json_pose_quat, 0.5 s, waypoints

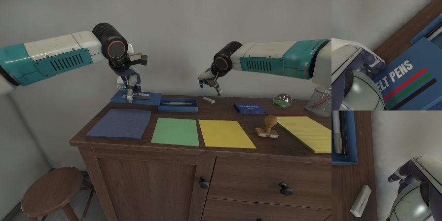R 841 -140 71, 39 -37 -84, 75 66 6, 53, tips 15 -2 122, 16 96 121, 6 37 87, -9 31 78, -18 32 70. L 704 177 88, 0 0 -100, -100 0 0, 90, tips 16 6 123, 21 -99 120, 4 -98 123, -12 -98 119, -28 -93 102. Camera 208 8 299, 87 8 -48, 9 -100 0
{"right": {"position": [0.841, -0.140, 0.071], "rotation": [0.266, 0.401, 0.872, -0.088], "gripper": 0.053, "thumb": [0.015, -0.002, 0.122], "index": [0.016, 0.096, 0.121], "middle": [0.006, 0.037, 0.087], "ring": [-0.009, 0.031, 0.078], "little": [-0.018, 0.032, 0.070]}, "left": {"position": [0.704, 0.177, 0.088], "rotation": [0.000, -0.707, 0.707, 0.000], "gripper": 0.090, "thumb": [0.016, 0.006, 0.123], "index": [0.021, -0.099, 0.120], "middle": [0.004, -0.098, 0.123], "ring": [-0.012, -0.098, 0.119], "little": [-0.028, -0.093, 0.102]}}

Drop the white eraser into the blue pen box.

{"right": {"position": [0.851, -0.144, 0.064], "rotation": [0.278, 0.375, 0.876, -0.119], "gripper": 0.054, "index": [0.015, 0.096, 0.121], "ring": [-0.009, 0.031, 0.077], "little": [-0.018, 0.033, 0.070]}, "left": {"gripper": 0.075, "thumb": [0.016, -0.019, 0.124], "index": [0.021, -0.091, 0.122], "middle": [0.005, -0.087, 0.123], "ring": [-0.013, -0.095, 0.120], "little": [-0.028, -0.093, 0.103]}}
